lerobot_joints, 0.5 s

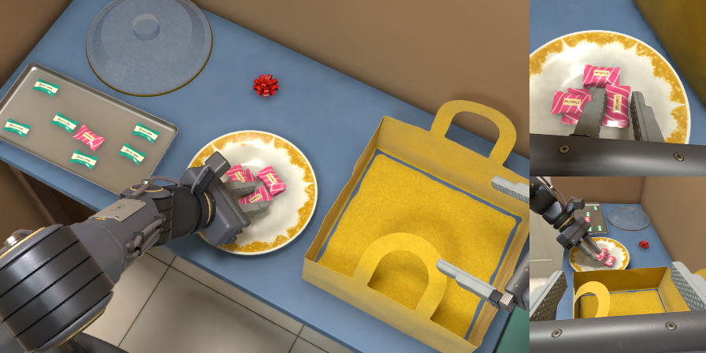R joints 28 25 13 72 42 93 66, 503 -232 289, 8 93 -37, 99 -1 17, 110. L joints -71 48 -63 133 -40 -31 -131, 463 63 54, 69 -27 -67, -36 -93 0, 27. Torso joints 360. Camera 98 -222 1124, 34 25 -91, 58 -81 0
{"right_j1.pos": 28.5, "right_j2.pos": 25.0, "right_j3.pos": 13.4, "right_j4.pos": 71.7, "right_j5.pos": 42.0, "right_j6.pos": 93.3, "right_j7.pos": 66.0, "right_grip.pos": 100, "left_j1.pos": -70.7, "left_j2.pos": 48.4, "left_j3.pos": -63.2, "left_j4.pos": 132.8, "left_j5.pos": -40.3, "left_j6.pos": -31.2, "left_j7.pos": -130.9, "left_grip.pos": 25, "t1.pos": 360.0}

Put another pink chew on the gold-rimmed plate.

{"right_j1.pos": 28.5, "right_j2.pos": 25.0, "right_j3.pos": 13.4, "right_j4.pos": 71.8, "right_j5.pos": 42.0, "right_j6.pos": 93.3, "right_j7.pos": 66.0, "right_grip.pos": 100, "left_j1.pos": -68.3, "left_j2.pos": 55.8, "left_j3.pos": -60.8, "left_j4.pos": 132.8, "left_j5.pos": -34.6, "left_j6.pos": -37.2, "left_j7.pos": -132.0, "left_grip.pos": 32, "t1.pos": 360.0}
